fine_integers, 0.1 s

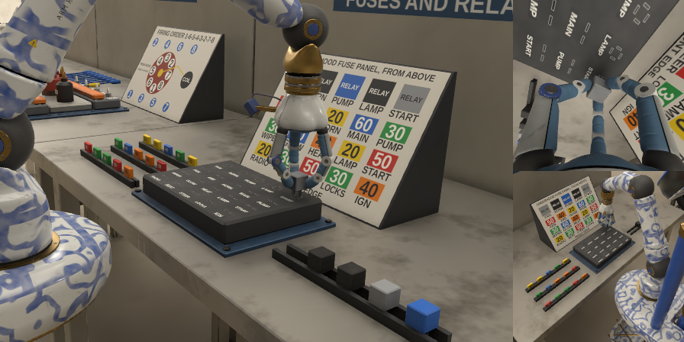R 508 -146 960, 1 1 -100, 100 -1 1, 26, tips 0 -20 145, 20 10 146, -19 10 146. Base. Camera -113 -846 1258, 58 76 -29, 80 -60 3
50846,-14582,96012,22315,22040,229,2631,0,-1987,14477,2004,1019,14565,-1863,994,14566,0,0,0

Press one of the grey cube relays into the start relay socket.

50857,-14579,95389,22292,22035,277,1170,0,-1219,14166,404,419,13865,-311,374,13793,0,-1,0
